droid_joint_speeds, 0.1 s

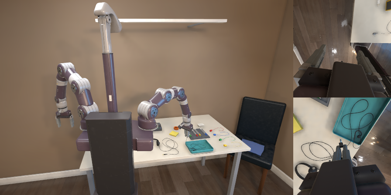R joints 44 67 16 70 0 19 0, 414 -534 918, 10 -10 -99, -70 -71 0, 8. L joints 56 15 29 109 0 28 -56, 246 463 1116, 0 0 -100, 0 -100 0, 94. Torso joints 896. Base. Camera -851 -211 1711, 95 3 -32, 2 -100 -2

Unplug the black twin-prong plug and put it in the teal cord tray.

[-0.02, 0.65, -0.29, -0.79, 0.02, 0.06, -0.02, 1.00, 0.01, -0.01, 0.00, 0.01, 0.00, 0.00, -0.01, 0.00, 0.000, 0.000, 0.000, 0.00]
